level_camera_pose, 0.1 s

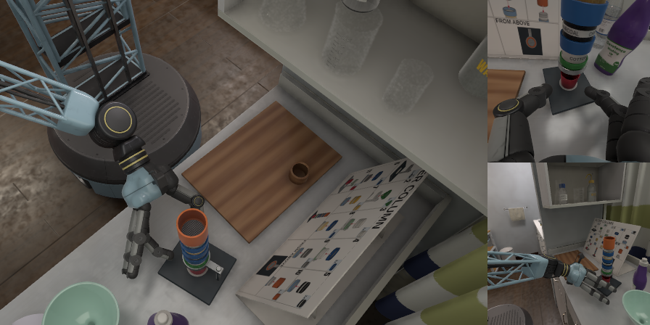R -77 855 283, 53 49 -69, -77 -7 -64, 60, tips 0 -43 176, 30 122 159, 0 41 178, -30 123 159. Camera 909, 5 87 48, 100 -6 0
R481714321553549431423493436060t500500500i500500500m500500500r500500500

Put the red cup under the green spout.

R476710327552552432423493436061t500499500i500502499r500501499
